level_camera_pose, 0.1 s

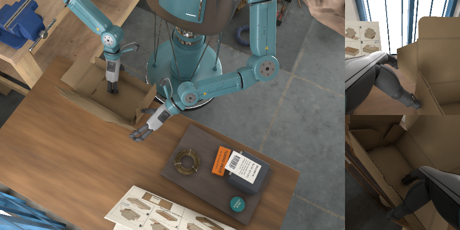R -184 1224 664, 9 98 18, -28 20 -94, 87, tips 15 -4 124, 21 98 125, 4 98 125. L -87 1141 437, -70 71 10, 31 17 94, 96, tips 16 12 123, 21 -106 124, 4 -106 125. Base. Camera 1252, 3 92 38, 100 -3 0
R454806416509598518472520406087t500500500i500500500m500500500 L478785359430571510531517594096t500500500i500500500m500500500 B500500500

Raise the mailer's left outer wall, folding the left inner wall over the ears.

R454808417514596526472529408072t500501500i500499500m501493502 L478784364427568502525523594096t501500499
